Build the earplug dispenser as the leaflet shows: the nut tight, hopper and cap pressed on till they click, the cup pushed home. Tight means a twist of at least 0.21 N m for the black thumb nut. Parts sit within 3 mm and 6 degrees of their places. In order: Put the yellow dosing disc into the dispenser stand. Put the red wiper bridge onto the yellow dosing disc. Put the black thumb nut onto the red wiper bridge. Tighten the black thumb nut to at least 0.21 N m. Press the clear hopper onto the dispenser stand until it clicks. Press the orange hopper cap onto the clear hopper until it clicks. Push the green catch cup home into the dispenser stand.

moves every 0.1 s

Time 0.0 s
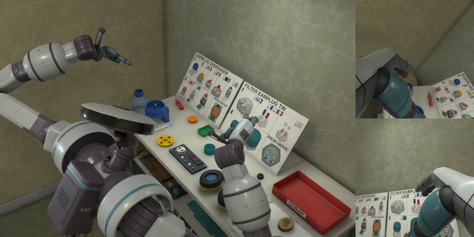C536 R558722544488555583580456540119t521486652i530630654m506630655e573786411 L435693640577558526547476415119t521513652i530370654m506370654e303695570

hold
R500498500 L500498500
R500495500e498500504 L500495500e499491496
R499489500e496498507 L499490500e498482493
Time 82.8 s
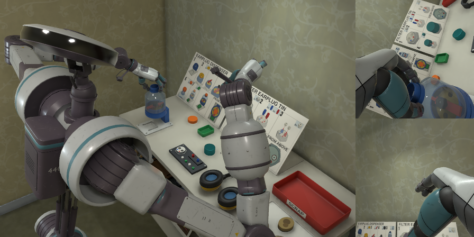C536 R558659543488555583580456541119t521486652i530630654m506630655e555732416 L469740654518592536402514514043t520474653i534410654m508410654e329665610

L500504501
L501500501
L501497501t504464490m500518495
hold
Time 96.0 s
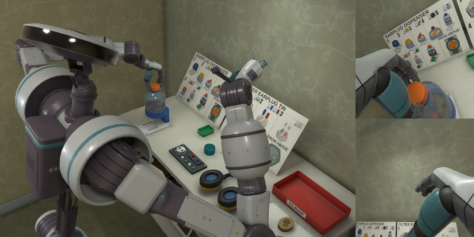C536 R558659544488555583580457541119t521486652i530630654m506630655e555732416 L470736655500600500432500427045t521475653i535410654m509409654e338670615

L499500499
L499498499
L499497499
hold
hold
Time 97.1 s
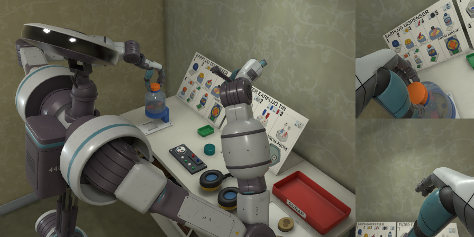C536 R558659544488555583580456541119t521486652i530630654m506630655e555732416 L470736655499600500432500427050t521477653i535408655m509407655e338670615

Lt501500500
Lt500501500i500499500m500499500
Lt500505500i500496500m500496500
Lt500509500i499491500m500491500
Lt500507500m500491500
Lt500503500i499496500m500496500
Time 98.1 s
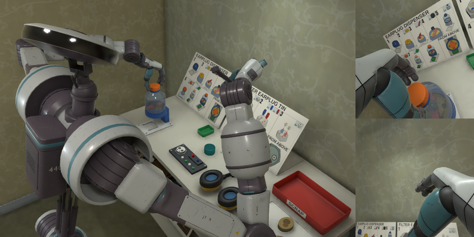C536 R558659544488555583580456541119t521486652i530630654m506630655e555732416 L470734655499600500432499427063t521482653i534399655m509399655e338670615

L514475494504492495500t500497500i500502500m500502500
L524480490505488493500t500502500e514503507
L530488488506486492500
L532497487508486491500
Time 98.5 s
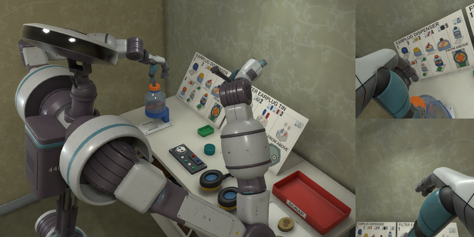C536 R558659544488555583580456541119t521486652i530630654m506630655e555732416 L478725652508599507443510418061t521482653i534401655m509401655e343670617

L531505487509486490500
L530510487509486490500
L529515488508485490500
L530520488506485490500e539525510
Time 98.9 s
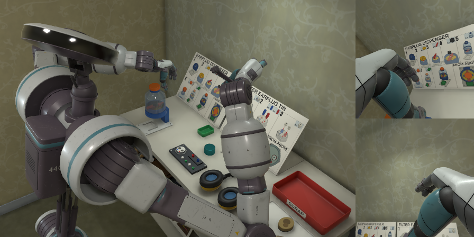C536 R558659544488555583580456541119t521486652i530630654m506630655e555732416 L491728648518596520463526411061t521483653i534401655m509401655e354678621

L531525488504484490500
L532527488502483491500
L531530489500483492500
L530532489498483493500
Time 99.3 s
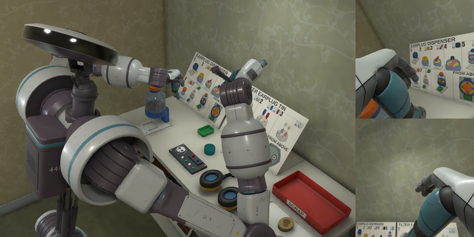C536 R558659544488555583580456541119t521486652i530630654m506630655e555732416 L503738643525593528488532406061t521483653i534401655m509401655e372690624

L528535490495483493500
L528536490493483494500e546530496
L527537492493483494500e545528493
L527537492493483494500e543529491
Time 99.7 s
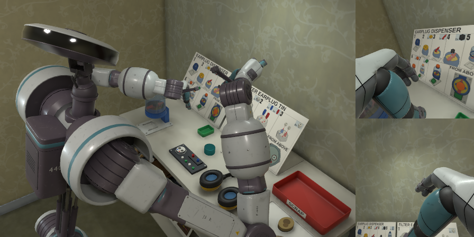C536 R558659544488555583580456541119t521486652i530630654m506630655e555732416 L515752640528592527514524404061t521483653i534401655m509401655e390703622

L526539492492484494500e541531488
L526540491492484495500e539531486
L525539492493483494500e538529483
L524539492493483494500e536528482
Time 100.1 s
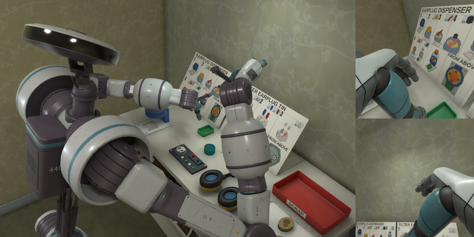C536 R558659544488555583580456541119t521486652i530630654m506630655e555732416 L525767636530593523537511408061t521483653i534401655m509401655e406715616

L523539492493484494500e534527481
L519536493494487496500e529523482
L515526497496491497500e521516486
L508518498498495498500e511509491
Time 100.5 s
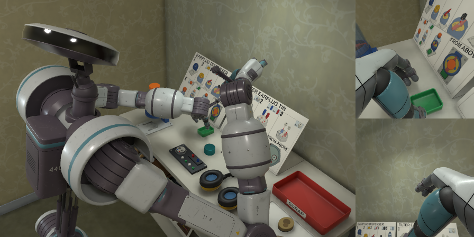C536 R558659544488555583580456540119t521486652i530630654m506630655e555732416 L534781634531593521554501416061t521483653i534401655m509401655e417724609

hold
L500501500
hold
hold
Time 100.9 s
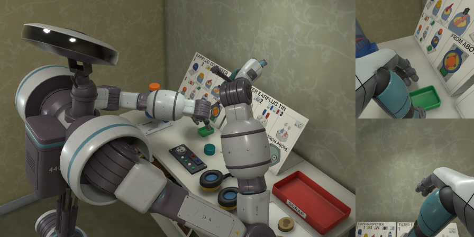C536 R558659544488555583580456541119t521486652i530630654m506630655e555732416 L534783633532592521555500417061t521483653i534401655m509401655e418725608

L501506501
L502513502
L502520502
L503521503501501500500
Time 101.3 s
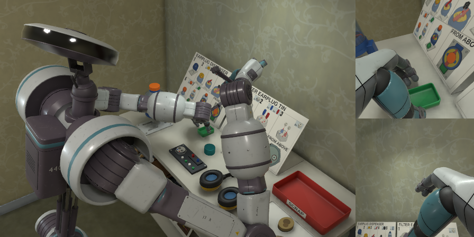C536 R558659544488555583580456541119t521486652i530630654m506630655e555732416 L535788634532593521555500417061t521483653i534401655m509401655e419727607

L503517502
L502512502
hold
L500502500
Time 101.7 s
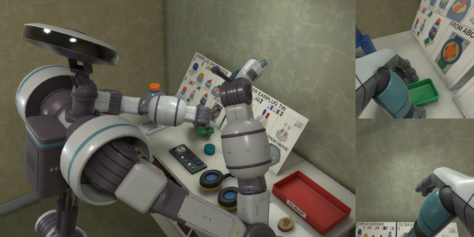C536 R558659544488555583580456541119t521486652i530630654m506630655e555732416 L536793634532592521555500416061t521483653i534401655m509401655e420729606

hold
hold
Lt500497500i500504500m500504500
Lt500493500i500507500m500507500
Lt500490500i500510500m500510500
